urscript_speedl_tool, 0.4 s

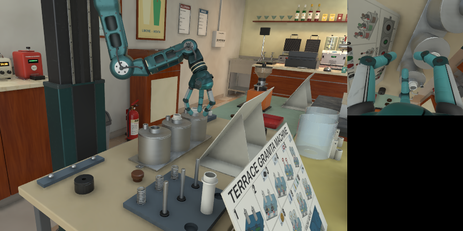R 113 265 946, 0 100 1, -74 -1 68, 46, tips 0 -31 152, 27 16 153, -27 16 153. Base. Camera 1246, 1 29 96, 100 -5 0

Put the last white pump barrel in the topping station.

speedl(in_tool([0.180, -0.166, 0.013, 0.00, 0.00, 0.28]), a=5)
rq_move(176)
set_thumb([0.000, 0.000, 0.000])
set_index([0.000, 0.000, 0.000])
set_middle([0.000, 0.000, 0.000])
set_base([0.000, 0.000, 0.000])
